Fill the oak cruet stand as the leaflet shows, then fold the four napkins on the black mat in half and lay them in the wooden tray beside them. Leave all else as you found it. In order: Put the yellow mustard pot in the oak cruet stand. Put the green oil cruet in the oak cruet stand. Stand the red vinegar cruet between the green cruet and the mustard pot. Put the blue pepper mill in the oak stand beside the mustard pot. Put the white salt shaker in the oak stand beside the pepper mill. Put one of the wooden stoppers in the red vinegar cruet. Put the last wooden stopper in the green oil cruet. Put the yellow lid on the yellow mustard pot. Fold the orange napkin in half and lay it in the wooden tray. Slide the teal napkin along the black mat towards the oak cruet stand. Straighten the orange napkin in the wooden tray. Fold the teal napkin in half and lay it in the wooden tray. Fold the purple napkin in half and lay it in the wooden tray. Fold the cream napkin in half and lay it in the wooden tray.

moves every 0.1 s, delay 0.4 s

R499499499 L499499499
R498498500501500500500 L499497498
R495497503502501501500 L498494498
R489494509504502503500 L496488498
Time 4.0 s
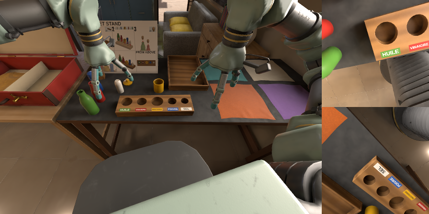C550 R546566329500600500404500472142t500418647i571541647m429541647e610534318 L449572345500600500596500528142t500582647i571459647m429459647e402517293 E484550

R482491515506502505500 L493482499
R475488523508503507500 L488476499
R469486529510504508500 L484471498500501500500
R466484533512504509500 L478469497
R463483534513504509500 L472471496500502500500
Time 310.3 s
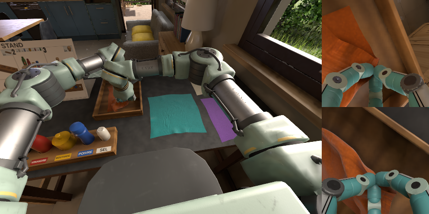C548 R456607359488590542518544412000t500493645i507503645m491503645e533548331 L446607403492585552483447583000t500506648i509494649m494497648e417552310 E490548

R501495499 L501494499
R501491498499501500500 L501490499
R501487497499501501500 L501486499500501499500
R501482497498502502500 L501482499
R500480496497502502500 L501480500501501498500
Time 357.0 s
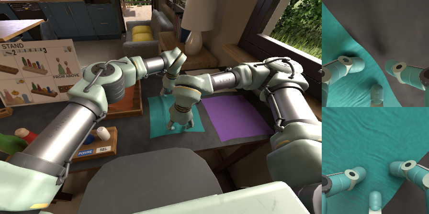C548 R519615323499599514511514402036t500478647i528512647m478512647e588553327 L512615376498597524490476596032t500522647i522489647m477489647e463550314 E490548

Ri494499499m502499499 Lt500504501i503498502m498498502
Lt500505502
Rt500496502i502503503m496502503
R500500498t500499501i500502501m500500501 Li503498502m496497502
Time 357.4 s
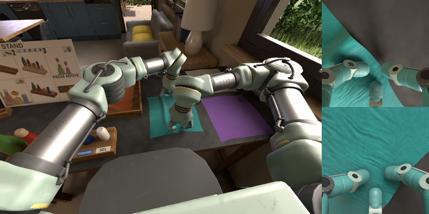C548 R519616323499599513510514401021t500483645i519509644m485509644e588553327 L512615376498597524490476596016t500516645i514492644m485492644e462550314 E490548

Rt500502500i498500500m503498500 L500500497i503498502m496497502
R500500497m503498499 Li503498502m496497502
Rt500502500i500501501m501500500 Li504497502m495497502
R499500497 L499500497
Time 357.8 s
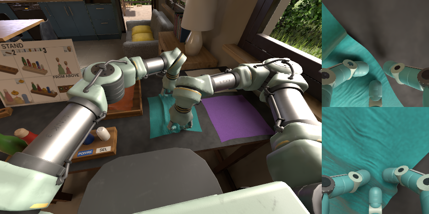C548 R519615323499599514510514402020t500482646i517509645m486508645e588553327 L512615376498597524490476596022t500521647i516491646m484491646e462550313 E490548

R499499497m498501501 L499500496m495496502
Rt500499500i501503501 Li504496502m495496502
Rt500499501 Li505496502m495496502
Ri502504502
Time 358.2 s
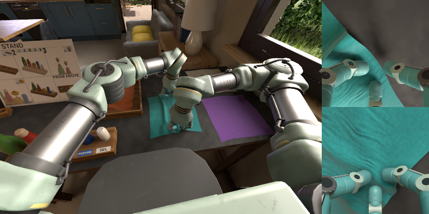C548 R519616323499599514510514402015t500485645i516507644m488507644e588553327 L512615376498597524490475596023t500521647i517491646m483491646e462550314 E490548

Li505495502m495496502
Rm498501501 Lm496496502
hold
Rm499501501 Lm496496502
R500499498 L499500498
R500496498 L500497498m496495502
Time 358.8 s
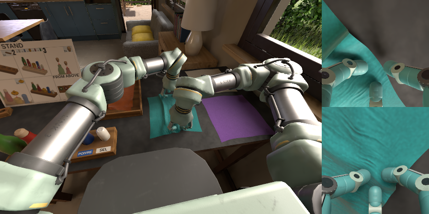C548 R519615322498599514510514402017t500484646i517507645m486508645e588553327 L512615376498597525490475596026t500521647i518490647m481490647e462550314 E490548

R500492498 L500493498i504495502
R499487499i501502501 L500488497
R499485499 L499485498i501499500m499499501
R499486499t500495500m496502501 L498486498i497503499m503503499
R499490499 L498489498
R499494499 Li497503499m503503498
hold
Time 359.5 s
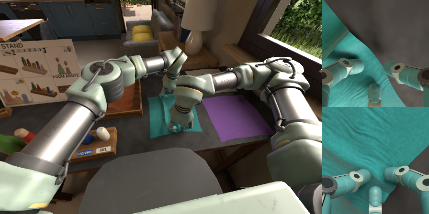C548 R519613322498599514510514401020t500484646i518510646m486508646e588551326 L513613375498597524490476596033t500521647i522486648m478486648e462548313 E490548

hold
hold
R498498499t500491500i508504500m492505500 Lt500508500i507497500m493496500
Rt500483500i515509500m485509500 L498498499t500517500i514492500m486492500
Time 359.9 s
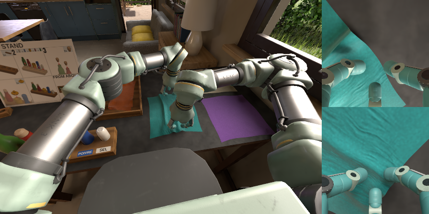C548 R519610322498599514510514401025t500479646i518510646m482510647e588550326 L512610375498597524490476596027t500521647i519489647m481489647e462546313 E490548

R496498500t500476500i521512500m479512500 L496498500t500524500i520488500m480488500
R495498501t500475500i523514500m477513500 L495498500t500526500i523486500m477487500
R494498501m483510500 L494498500500499501500
R494498501500500501500i510506500 L494498500
R495498501 L494498500
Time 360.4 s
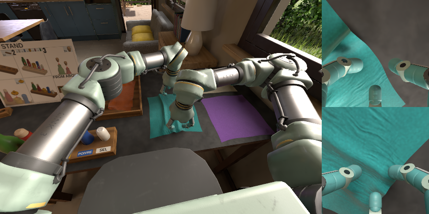C548 R518610322498599514510514401054t500464647i530517646m470517647e588550327 L512610375498597524490476596054t500536647i530483647m471483647e461546313 E490548

R495498501 L494498500m498499500
R494498501t500499500 L494498500
R494498501 L494497500
R494498501 L494497500500500501500
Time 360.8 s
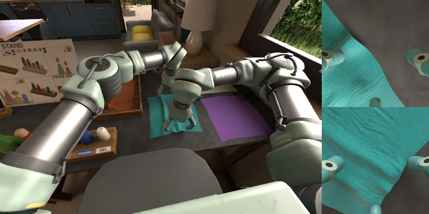C548 R517610323498599514510514401091t500447647i546527647m454527647e587550327 L511609376497597524490476596090t500553647i546473647m454474647e461546313 E490548

R494498501500499501500 L494497500
R494498501 L494498500
R494499500 L494498500
R494499500 L494498501
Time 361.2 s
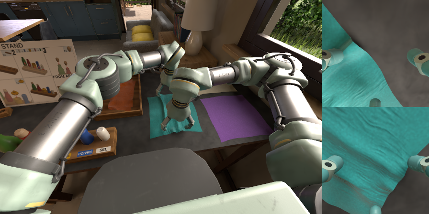C548 R515610324498599514510514401092t500446647i546527647m453527647e585550328 L509609377496597524490476596091t500554647i546473647m454473647e460546314 E490548

R494498501 L494498501
R495498501 L494497500500500501500
R495498501500500501500 L494497500
R494498501 L494497500
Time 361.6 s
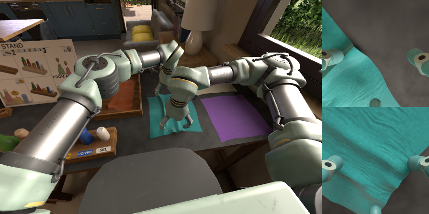C548 R513610324496599513511514402092t500446647i547527647m453527647e584550328 L507609377496597524490476596091t500554647i546473647m454473647e459546314 E490548

R494498501 L494498500
R494498501 L494498500
R494500501 L494499500
R496503500 L496502500
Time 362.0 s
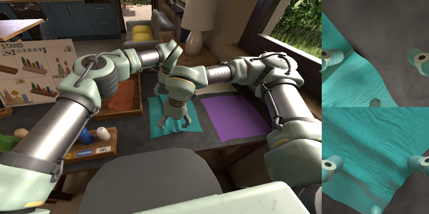C548 R512609325496599513511514402092t500446647i547527647m453527647e583550328 L506608378495597524490476596091t500554647i546473647m454473647e459545314 E490548

R497506499 L497506499
R499509499 L498509499
R499510499 L499510498
R499509499 L499509498
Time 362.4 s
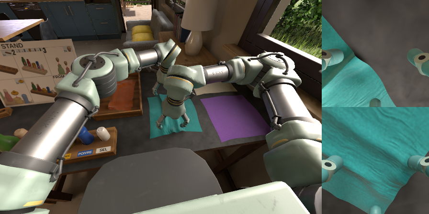C548 R510610326496599513511514402092t500446647i547527647m453527647e582550329 L504609378495597524490476596091t500554647i546473647m454473647e458545314 E490548

R499507499 L499507498
R499504499 L499504498
R500503499 L499502498
hold
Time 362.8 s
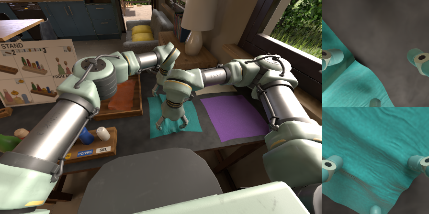C548 R510613326496599513511514402092t500446647i547527647m453527647e581553329 L504612378495597524490476597091t500554647i546473647m454473647e458547314 E490548

hold
hold
R499501499t500504500i496498501m503498500 Lt500496500i497502500m504502500
Rt500512500i489494501m510494500 L500500498500500501500t500488500i491506500m511506500
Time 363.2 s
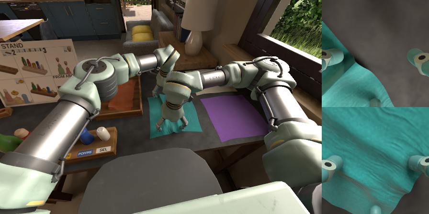C548 R510614326496599513511514402092t500446647i546527646m453527647e581553329 L504613378495597524490476596091t500554647i546473647m453474647e458548314 E490548

R500501498t500512500 Li491506500
Rt500512500i489494500m510494500 Lt500489499i490506499m511506500
Rt500501500i498499500m501499500 Lt500495500i491505500m510505500
Rt500504499i492496499m506497499 Lt500495500i495503500m505502500
Rt500505499i489494499m508496498 Lt500496500i496502500m505503500
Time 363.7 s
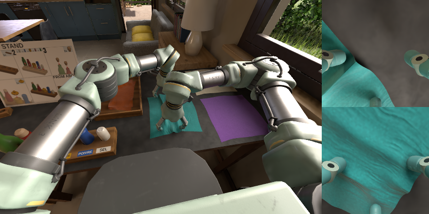C548 R510614326497599513511513401079t500455647i545525647m460523647e581553329 L504613378494597524490476597075t500544647i540477647m460477647e458548314 E490548

Rt500503500i499500500m503498500 Lt500496499i496502499m503502499
Ri499500500m501500500 Lt500494499i492504498m508505498
Rt500504500i494497500m504497500 Lt500498500i498501500m502501500
Rt500502500i497499500m501499500 Lt500500501i501499501m499499501
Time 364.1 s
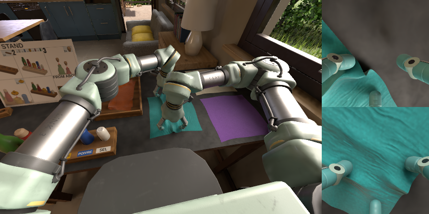C548 R510614325497599513511513401068t500461646i542524646m467519646e581553329 L504614378494597524490476597059t500538647i533481647m467481647e458548314 E490548

Ri490495500 Lm497498501
Rt500502500i495498500m503499500
Rt500500501i500500501m499501500 Lt500501500
Rt500503500i496499500m504498500
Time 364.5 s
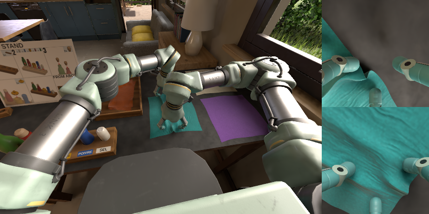C548 R510614325496599513511513401061t500465646i541523646m470517646e581553329 L504614378494597524490476597051t500534646i529483646m471483646e458548314 E490548

Rt500499500i497499500m498501500
Ri496498501
Ri496498500 L499499498
R499501498 L500499497
R499501498i495498500
R500501497 L500499497
Rt500502500i497500500m502499500 L500499497
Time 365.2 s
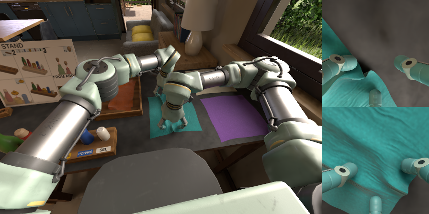C548 R510614325496599513511513401061t500465647i539522647m470518646e581553329 L504614378494597524490476597055t500536647i530482647m469482647e458548314 E490548

R500501497t500505499i493498499m506496499
Rt500506498i492497499m507496498 L500499497
R500501497t500506498i491497499m507496498 L500499497
Rt500496501i493498501m496503501 L500499497
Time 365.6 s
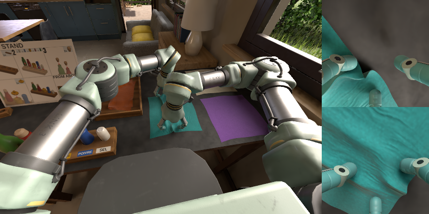C548 R511614325496599513511513402060t500465647i538520646m469518646e581553329 L504614378494597524490476597055t500536647i530482647m469482647e458548314 E490548

R500500497i493499501 L500499497
L500499497
R500501497i493500501 L500500497
Rt500499500 L500500497
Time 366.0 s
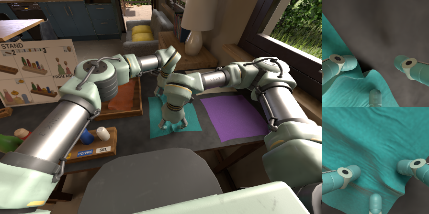C548 R511615324496599513511513402048t500471645i534518646m476514645e581554329 L505614377494597524490476596055t500536647i530482647m470482646e458548314 E490548

R500502497i493502500m499500500 L500500497
Ri493503500 L500499496m499499501
L500499497m498498501
Ri493504500 L500499497
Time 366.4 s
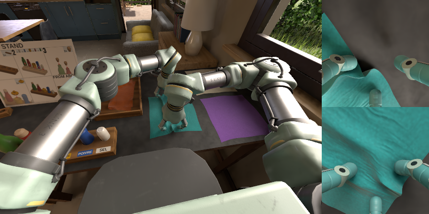C548 R511615324496599513511513402055t500465647i533516647m470518646e582554329 L505614377494597524490476596054t500536647i530482647m470483646e458548314 E490548

R499502498i493505500 Lm498497501
Lm497496501
Ri493506500
hold
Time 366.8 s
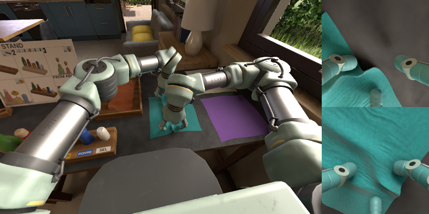C548 R512615324497599513511514402055t500465647i531515647m469518646e582554329 L505614376494597524490476596054t500536647i530482647m470484646e457548314 E490548

Ri493507500 Lm497495501
Rt500508500i497503500m507496500 Lt500491500i492505500m507502501
R499501497t500512500i499502500m510494500 L500500498t500487500i489507500m510505501
R500501497t500512500m510494500 L501500498t500488499m510505500
R501501497t500501499i495500500m502499499 L500500498500500501500t500496499i494503498m507503498
R501501497500500501500t500503498i488497498m506497497 L500500498t500494497i491505496m510505496
R502501497t500504498i487496498m506497497 L501499498500500502500t500494498
L502498497t500495499
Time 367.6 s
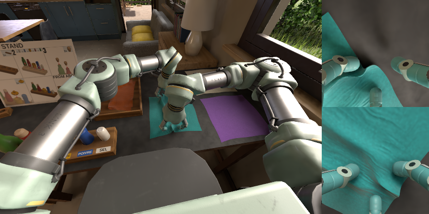C548 R512615323496599513511514402043t500473647i531514646m476514647e582554329 L506614376494597524490476597039t500526647i523487647m475486648e458548314 E490548

R502500498 L502498497t500502502i504498502m497498502
R502499498i496499500 L502498497500500501500t500502501i501499501m499499501
R502499497t500501500m501499500 L502499497t500503502i505497503m496497503
R502499497t500502500m501499500 L502499497500500501500
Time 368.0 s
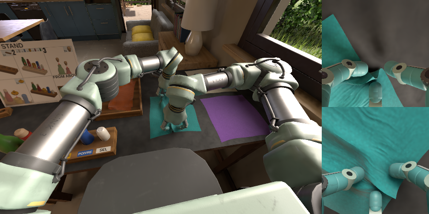C548 R513615323496599513511514402029t500478645i522511645m482511644e583554328 L506615376493597523490476597020t500519644i515492644m485491644e459548314 E490548

R502499497i498500500 L502499497500500501500m498499501
R502499498t500502500i498500500m502499500
R502499498 L501498497500500501500
Rt500502500i499499500m502499500 L501498498m498499501
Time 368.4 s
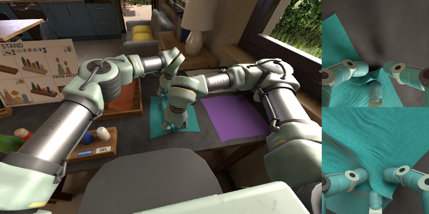C548 R513615322495599513511514402023t500480644i517509644m484509644e584555328 L507614375492597523491476597025t500521646i517490646m483490646e461548314 E490548

Ri499499500m502499500
Rt500502500 L500499498
Rt500501500
Rt500500501i501501501m499501501
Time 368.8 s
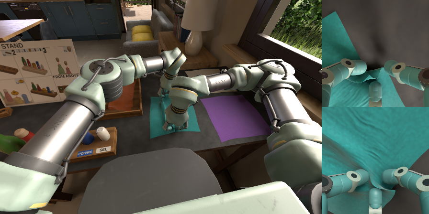C548 R514616322495599513511514402019t500482645i515509644m486508644e585555328 L508614375491597523491476597027t500522647i519489647m482490646e462548313 E490548

Rt500499501i502501502m498501502 Lm498499501
Rt500498501i503501502m497501502
Rt500499501 L499499498500500497500m497498501
L498498497501500494500
L498497497501500491500
L497497497502500489500
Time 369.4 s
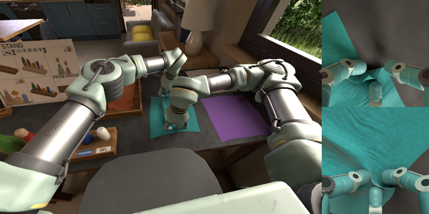C548 R514615322495599513511514402017t500483645i515509644m486508645e585555328 L508614375490597523491476597027t500522647i519489647m482490646e462548313 E490548

L497497497502500489500m500499500
L497498497502500489500m501501500
hold
hold
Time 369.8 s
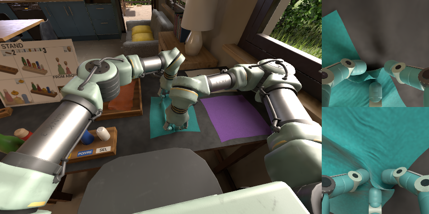C548 R514615322495599513511514402019t500482646i515508645m485509646e585555328 L508614375496597524490476596029t500522647i519489647m480488647e456548314 E490548

hold
hold
hold
L500498499t500504500i503498500m498498500
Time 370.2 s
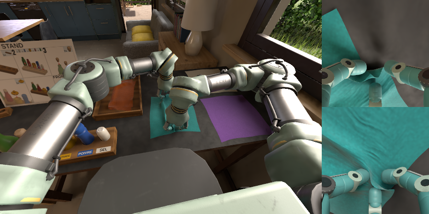C548 R514615322495599513511514402019t500482646i515508645m484508646e585555328 L508614374507596526487475596028t500522647i519489647m480489647e449550315 E490548

Lt500511500i510495500m491494500
Ri503502502m500501501 L501498500i509495500
L501498500
L502498500i505497500
Ri502501501 L502498500i504497500
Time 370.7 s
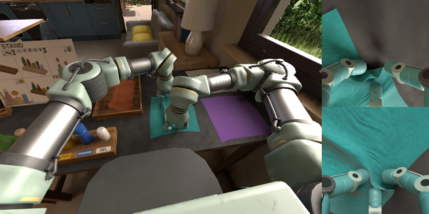C548 R514615322495599513511514402019t500482646i515508645m484508646e585555328 L508614374507596526487475596031t500524647i520488647m480488647e449550315 E490548

L502498501
Li503498500
L501498500
L502498500
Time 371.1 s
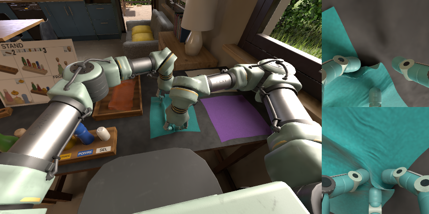C548 R514615322495599513511514402019t500482646i515509645m485509646e585554328 L509614375507596526487475596049t500533647i528484646m472483647e450550315 E490548

L502498500500500501500
L502498500500500502500i499500501
L501499500499500504500i498501500
L501500500499500506500i498501500
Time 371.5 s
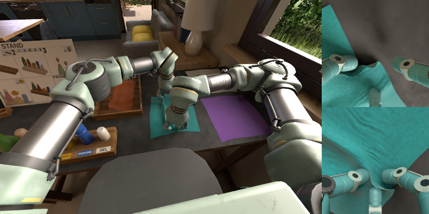C548 R514615322495599513511514402019t500482646i515509645m485509646e585554328 L509614375507596526487475596051t500533647i530483646m471483647e451550315 E490548

L501500499499500507500i498501500
L501500499499500508500
L501500499499500508500
L501500498499500507500
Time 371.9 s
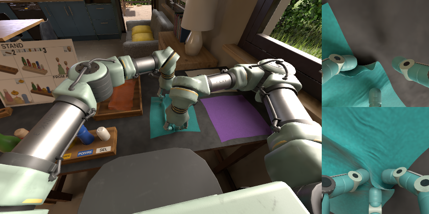C548 R514615322495599513511514402019t500482646i515509645m485509646e585554328 L510614376505597525488476596051t500533647i530483647m471483647e455549314 E490548

hold
hold
Lm499500500
Lm499499500
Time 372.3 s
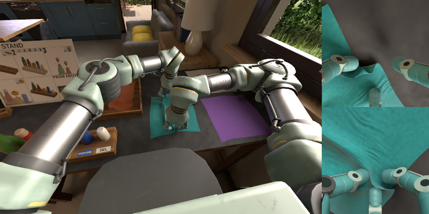C548 R514615322495599513511514402019t500482646i515509645m485509646e585554328 L510614376496597524490476597050t500533647i529483647m472483647e462549313 E490548

hold
hold
Lt500491500i493504500m507504500
L498500498t500487500i489506500m510505500
L497500498i490506500m511505500
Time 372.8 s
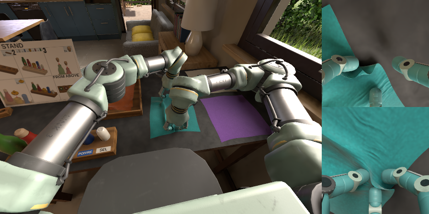C548 R514615322495599513511514402019t500482646i515509645m485509646e585554328 L511614376494597523490476597050t500533647i529483647m472484646e464549313 E490548

L496500498i495503500m505502500
L496500497500499501500t500498499i498501499
Li498501500m503501500
L496500497m504501500
Lm505501500
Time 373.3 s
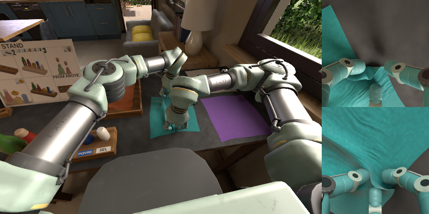C548 R514615322495599513511514402019t500482646i515509645m485509646e585554328 L510614376494597523490476597027t500520647i519489647m480489647e463549313 E490548

L496500497
L496500497m504500500
L496500497500501501500
L496500497
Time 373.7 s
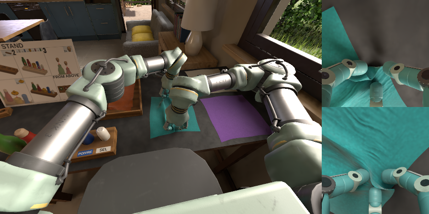C548 R514615322495599513511514402019t500482646i515509645m485509646e585555328 L509614375493597523490476597025t500520646i517490647m481491647e462548313 E490548

L496500497m503498499
L496500497
L496500497m502497500
L497500497m501497500
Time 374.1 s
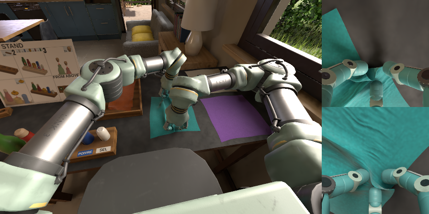C548 R514615322495599513511514402019t500482646i515509645m485509646e585554328 L509615375492597523490476597023t500520646i517490647m483492647e461548314 E490548

hold
Lm500496501
hold
Li501500500m499495501
